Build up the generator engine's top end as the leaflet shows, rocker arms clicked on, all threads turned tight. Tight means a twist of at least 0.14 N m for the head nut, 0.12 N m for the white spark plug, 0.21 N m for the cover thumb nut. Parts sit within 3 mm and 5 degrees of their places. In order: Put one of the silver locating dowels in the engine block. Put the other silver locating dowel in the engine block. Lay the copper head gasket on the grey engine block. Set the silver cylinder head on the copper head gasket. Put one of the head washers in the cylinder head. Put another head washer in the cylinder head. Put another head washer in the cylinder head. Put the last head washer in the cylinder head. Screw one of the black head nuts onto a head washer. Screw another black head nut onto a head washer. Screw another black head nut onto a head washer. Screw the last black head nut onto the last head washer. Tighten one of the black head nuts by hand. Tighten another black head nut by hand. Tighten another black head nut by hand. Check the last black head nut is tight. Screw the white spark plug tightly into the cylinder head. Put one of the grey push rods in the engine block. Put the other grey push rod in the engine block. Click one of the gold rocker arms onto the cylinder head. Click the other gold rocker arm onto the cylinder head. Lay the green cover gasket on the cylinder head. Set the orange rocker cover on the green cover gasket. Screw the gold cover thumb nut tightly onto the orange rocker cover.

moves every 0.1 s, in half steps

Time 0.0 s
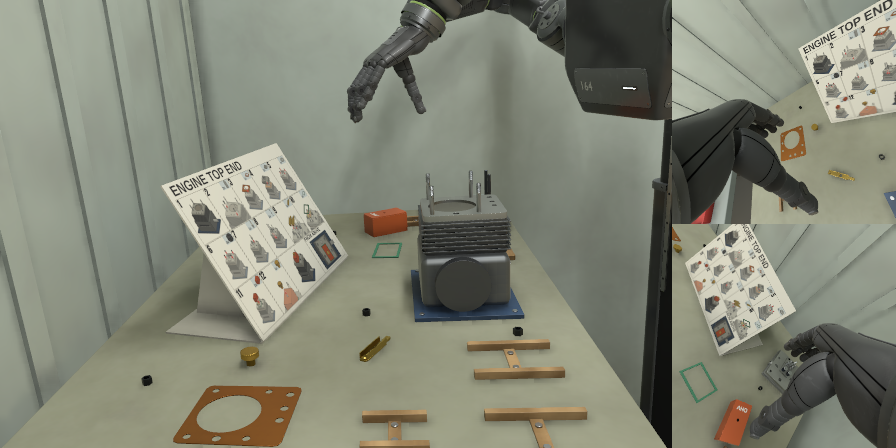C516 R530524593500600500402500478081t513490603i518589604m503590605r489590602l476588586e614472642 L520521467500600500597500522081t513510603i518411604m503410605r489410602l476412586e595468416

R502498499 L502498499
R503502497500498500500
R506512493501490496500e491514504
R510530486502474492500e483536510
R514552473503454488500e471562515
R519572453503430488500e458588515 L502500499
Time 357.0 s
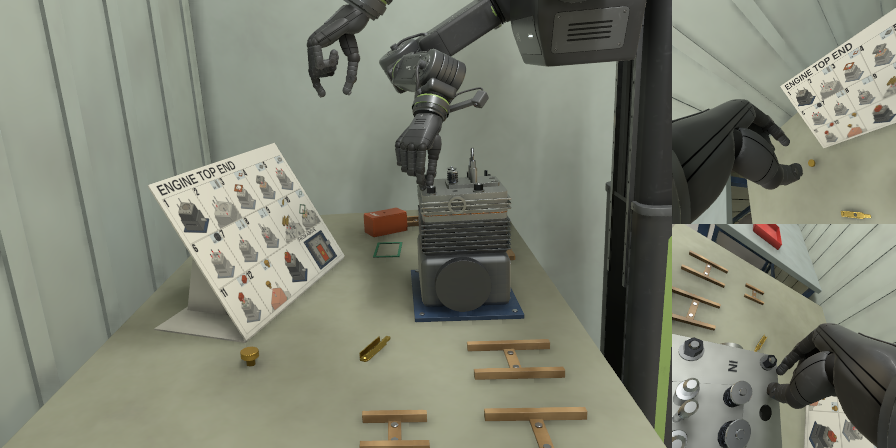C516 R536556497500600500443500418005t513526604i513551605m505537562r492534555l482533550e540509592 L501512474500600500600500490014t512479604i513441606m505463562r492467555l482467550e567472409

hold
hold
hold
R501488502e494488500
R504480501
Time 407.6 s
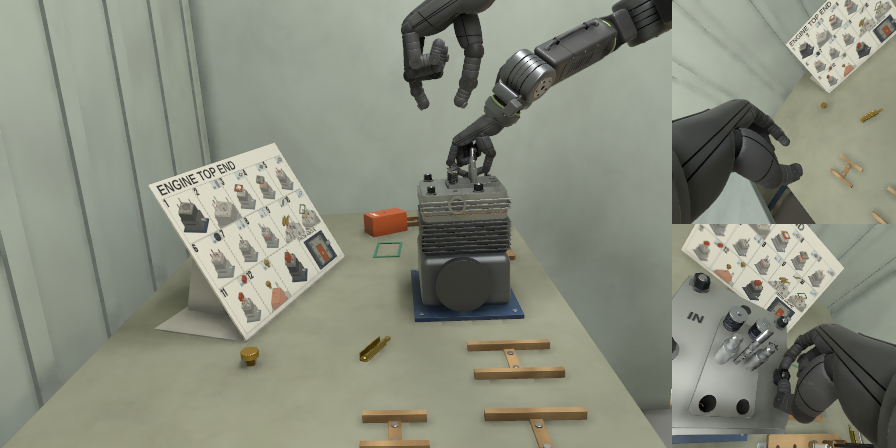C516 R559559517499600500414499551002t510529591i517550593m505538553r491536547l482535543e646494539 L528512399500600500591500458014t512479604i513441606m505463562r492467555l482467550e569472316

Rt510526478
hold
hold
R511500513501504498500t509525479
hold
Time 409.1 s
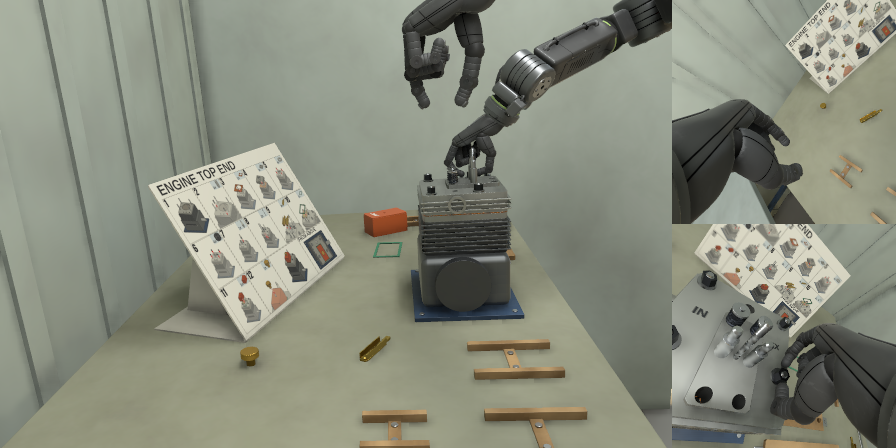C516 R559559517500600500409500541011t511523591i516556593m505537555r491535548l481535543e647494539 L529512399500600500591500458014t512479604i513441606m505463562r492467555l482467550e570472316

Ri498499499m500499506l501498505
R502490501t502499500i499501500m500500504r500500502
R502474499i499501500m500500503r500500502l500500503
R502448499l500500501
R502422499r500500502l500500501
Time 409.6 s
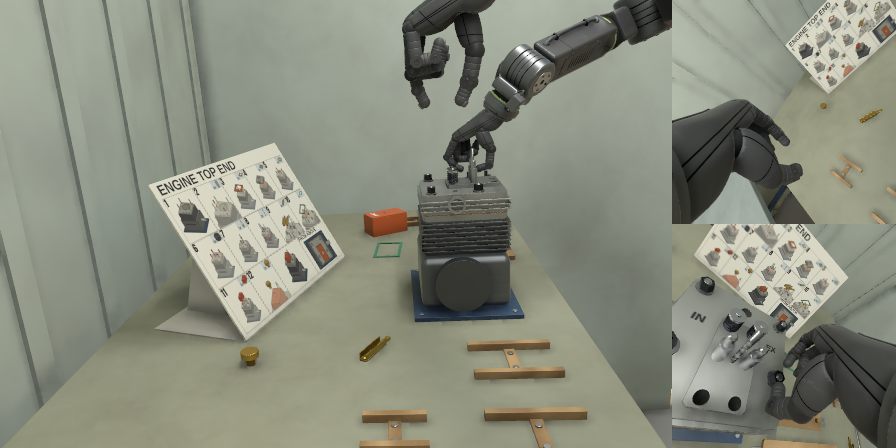C516 R559556517500600500409500541011t514522591i514556592m505536562r491534553l482533548e647492540 L529512399500600500591500458014t512479604i513441606m505463562r492467555l482467550e570472316

R503400497500496500500l500500501e507454512
R504388495500492500500r500500502e507448512
R506398485500484500500l501500501
R509424474500470500500
R513452460500454500500
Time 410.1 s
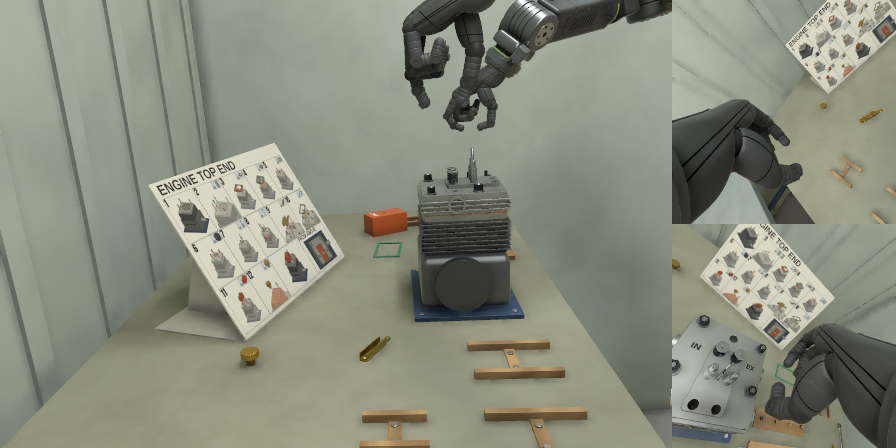C516 R560538516499600500407499536012t514522591i514557592m505536562r491534555l482533550e649484542 L529512399500600500591500458014t512479604i513441606m505463562r492467555l482467550e570472316

R516474450500438500500
R519488441500428500500
R520496437500424500500
R518498434500422500500
R518500434500422500500
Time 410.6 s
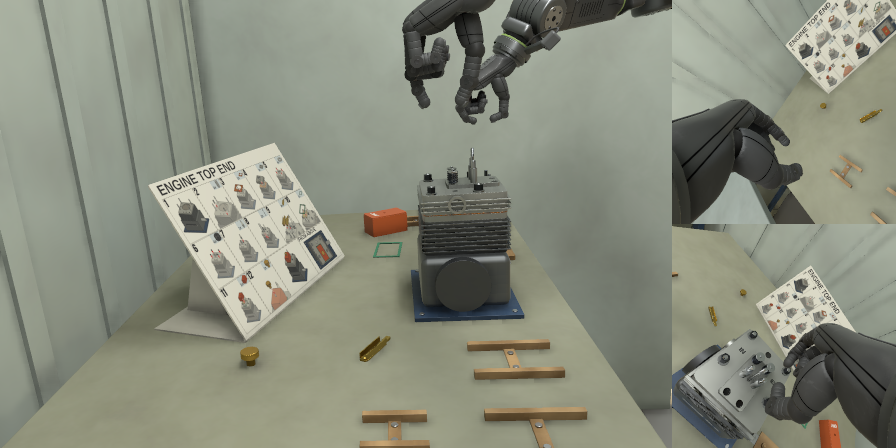C516 R563534504500600501401500488012t514522591i514557592m505536562r491534555l482533550e652482543 L529512399500600500591500458014t512479604i513441606m505463562r492467555l482467550e570472316

R519500433498420499500
R519500433498420499500e478496496
R519500433498420501500e472498494
R518498434498422501500e467500493
R518498434498422501500e463502492
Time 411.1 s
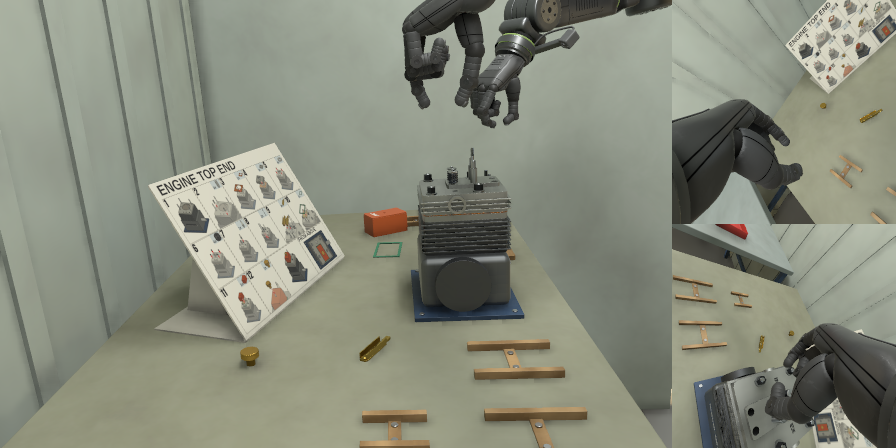C516 R566534491500600500422500438012t514522591i514557592m505536562r491534555l482533550e649481542 L529512399500600500591500458014t512479604i513441606m505463562r492467555l482467550e569472316

R520498435500420500500e456508488
R521500433500420500500
R521500433500420500500
R519500433500420500500
R519498433500420500500
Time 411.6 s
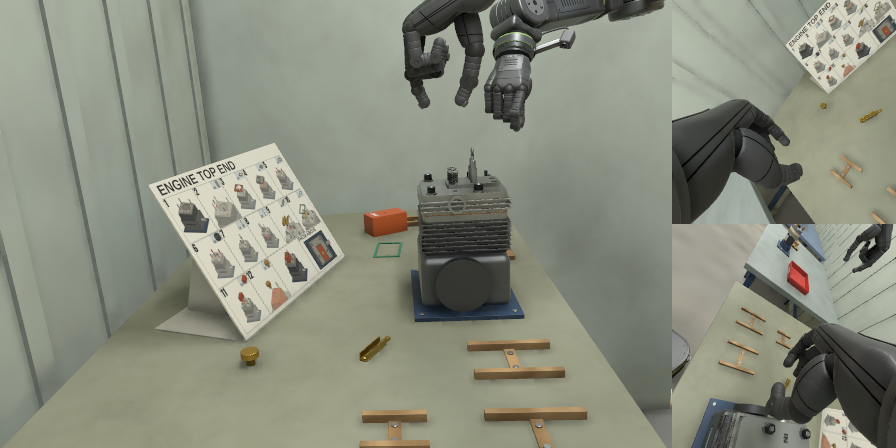C516 R570534478500600500465500406012t514522591i514557592m505536562r491534555l482533550e639483539 L529512399500600500591500458014t512479604i513441606m505463562r492467555l482467550e569472316

R521498433500420500500
R520500435498420499500e429510464
R520504435498420499500e426506459
R520508435500422500500e421486455
R519512433500422500500e416468450
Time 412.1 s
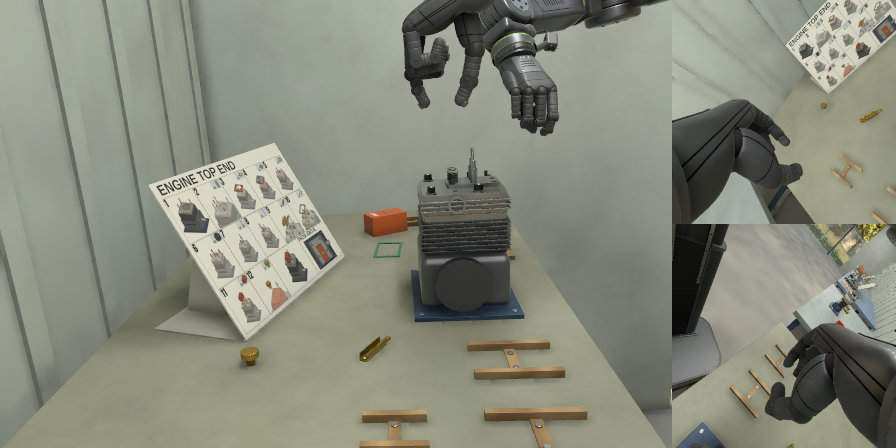C516 R574534465500600500520500402012t514522591i514557592m505536562r491534555l482533550e625485532 L529512399500600500591500458014t512479604i513441606m505463562r492467555l482467550e570472316

R521518433500422500500e414458443
R520524435500422500500e412450434
R520530435500420500500e413448424
R520532437500420500500e413450411
R520532437500422500500e419458405
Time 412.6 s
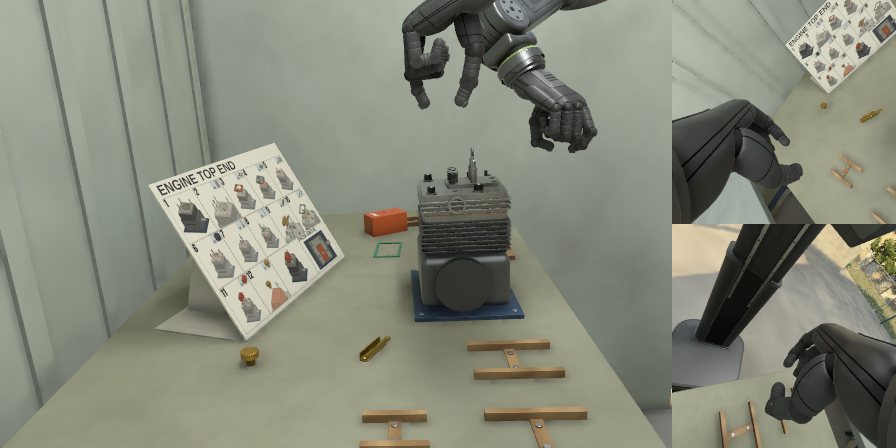C516 R577539452500600500568500427012t514522591i514557592m505536562r491534555l482533550e608476518 L529512399500600500591500458014t512479604i513441606m505463562r492467555l482467550e570472316

R519532439500424500500e429474404
R518530443500428500500e437484406
R518526451500438500500e451488414
R515520463499452502500e465492432
R511512476499468502500
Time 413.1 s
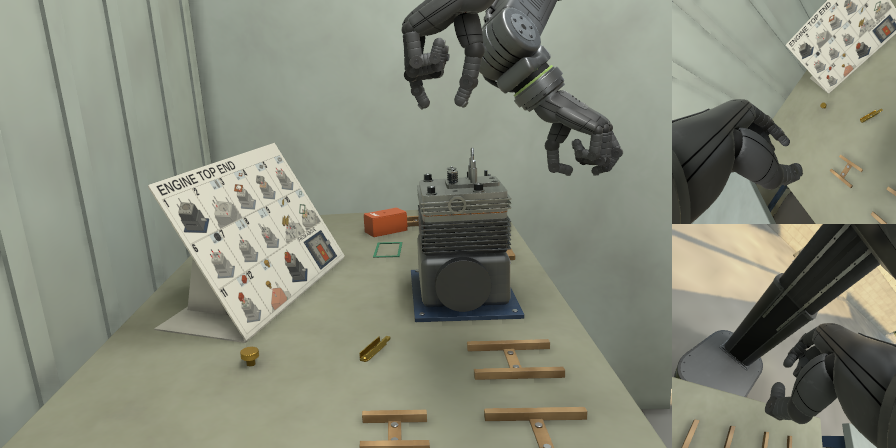C516 R580545441501600500594499466012t514522591i514557592m505536562r491534555l482533550e596471500 L529512399500600500591500458014t512479604i513441606m505463562r492467555l482467550e569472316

R508506488
hold
hold
hold
hold
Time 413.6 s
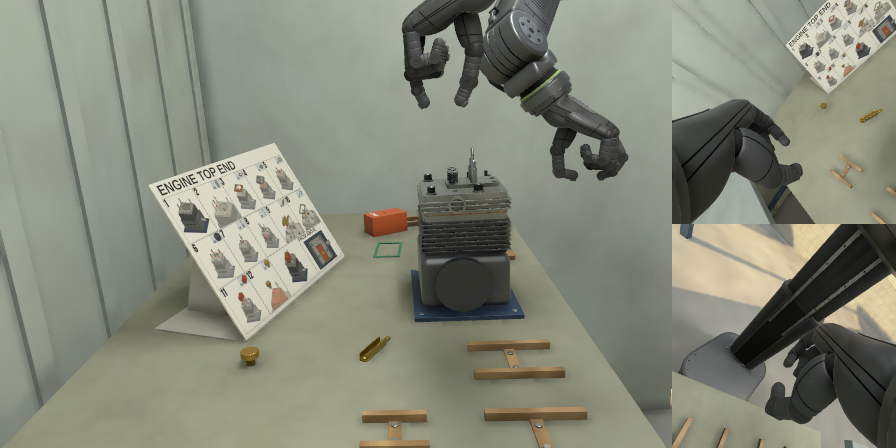C516 R581546439500600500596500473012t514522591i514557592m505536562r491534555l482533550e595471497 L529512399500600500591500458014t512479604i513441606m505463562r492467555l482467550e569472316

B501499500
B506495500
B515488500
B525479500
B535472500
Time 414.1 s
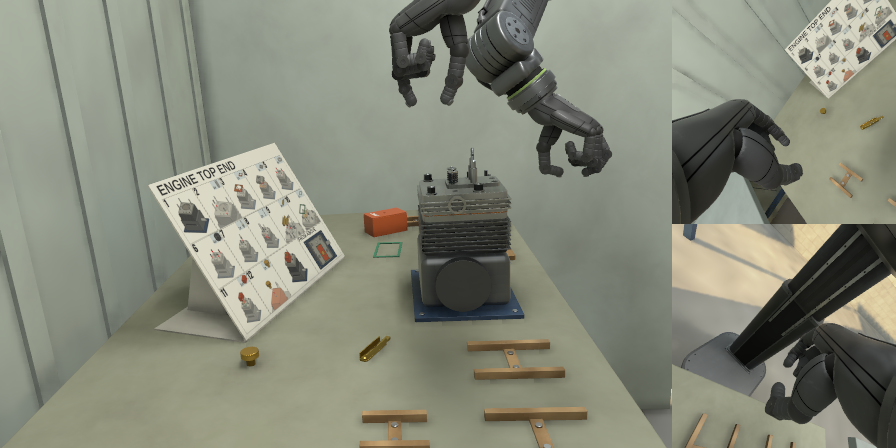C516 R577546447500600500596500473012t514522591i514557592m505536562r491534555l482533550e592471505 L525512407499600500591501458014t512479604i513441606m505463562r492467555l482467550e566472323

B542466500
B546462501
B548460501
B547462500
B544465500
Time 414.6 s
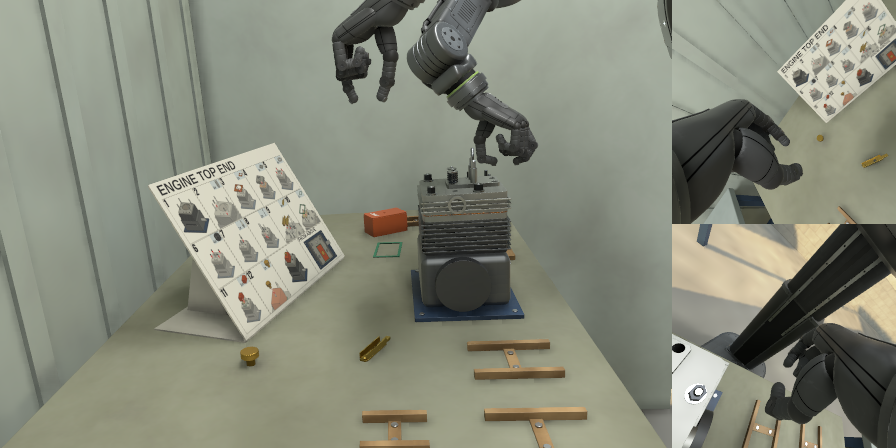C516 R562546477500600500596500473012t514522591i514557592m505536562r491534555l482533550e578471533 L510512437500600500591500458014t512479604i513441606m505463562r492467555l482467550e553472351

R503498497 B538469500
B530475500
B520484500
B509493500
hold
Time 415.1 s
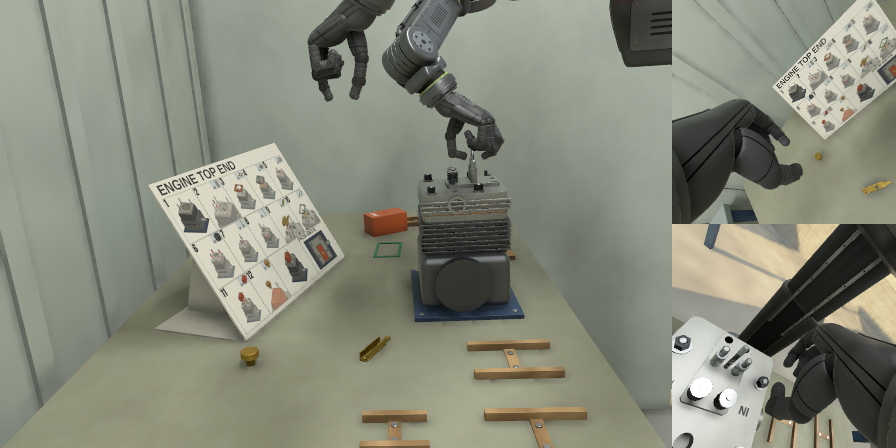C516 R556546491500600499596500473012t514522591i514557592m505536562r491534555l482533550e570471549 L503512452500600499591500458014t512479604i513441606m505463562r492467555l482467550e545472367

hold
hold
hold
hold
hold
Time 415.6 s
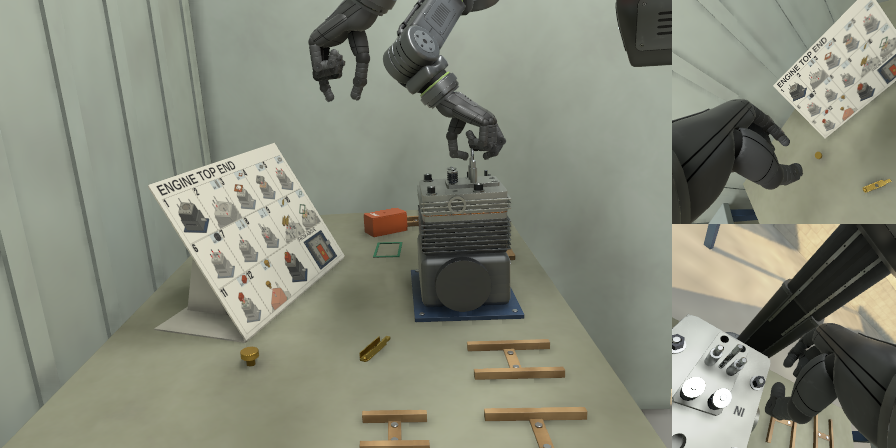C516 R556546490500600500596500473012t514522591i514557592m505536562r491534555l482533550e570471548 L503512451500600500591500458014t512479604i513441606m505463562r492467555l482467550e545472367

hold
hold
hold
hold
hold
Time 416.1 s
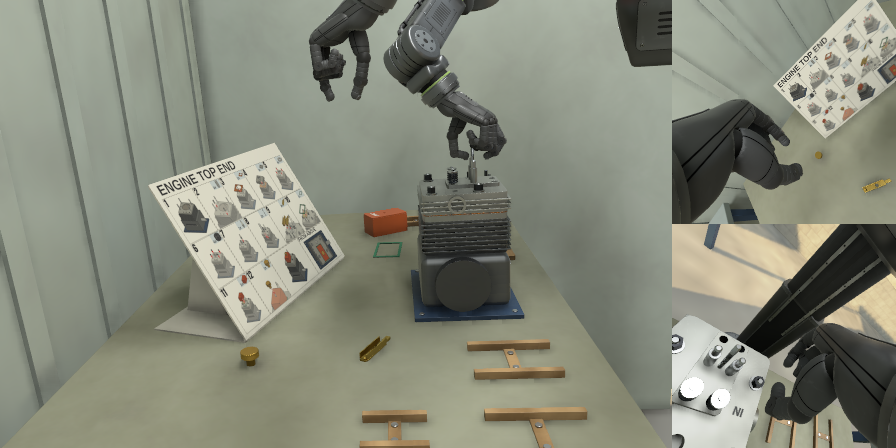C516 R556546490500600500596500473012t514522591i514557592m505536562r491534555l482533550e570471548 L504512450500600500591500458014t512479604i513441606m505463562r492467555l482467550e545472367

R505508504
R510518503
R512526503
R512526503
R509518505
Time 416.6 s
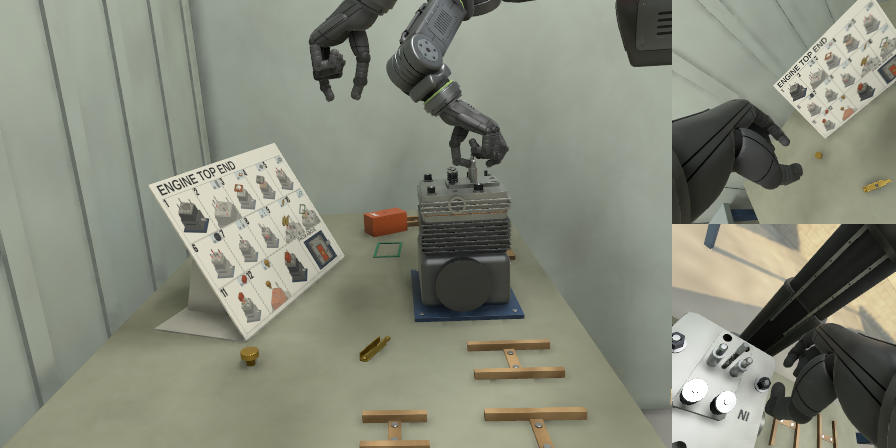C516 R557550490500600500596500473012t514522591i514557592m505536562r491534555l482533550e570474549 L504512450500600500591500458014t512479604i513441606m505463562r492467555l482467550e545472367

R505510504
hold
hold
hold
R504500501500494500500
R504502501500486500500
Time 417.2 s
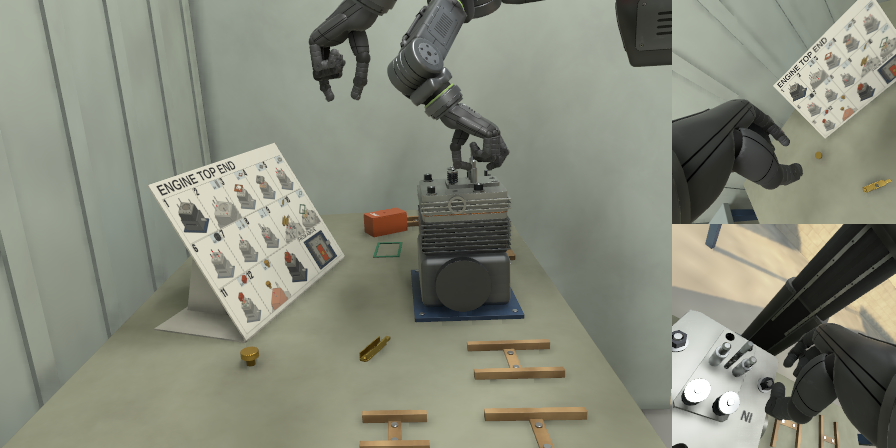C516 R557551491500600500596500473012t514522591i514557592m505536562r491534555l482533550e570474549 L504512450500600500591500458014t512479604i513441606m505463562r492467555l482467550e545472367

R502504501500476500500e489494474
R502504501500468500500
R502504501500464500500
R502504501500462500500e488496468
R504506501500462500500e485486463
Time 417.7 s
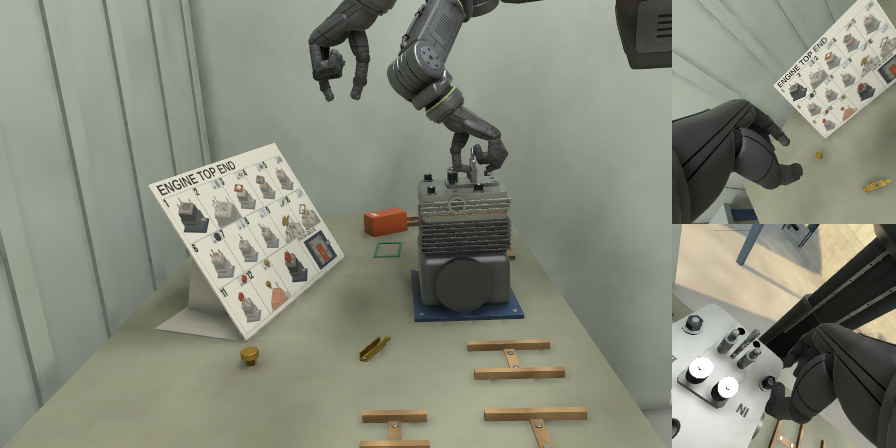C516 R557552490500600500600500496012t514522591i514557592m505536562r491534555l482533550e568474544 L504512450500600500591500458014t512479604i513441606m505463562r492467555l482467550e545473367

R504506501499462502500e487480459
R504506501499462502500e487478457
R502506501499462502500e488478455
R502506501502462501500e491478458
R502506501502464501500e491484458
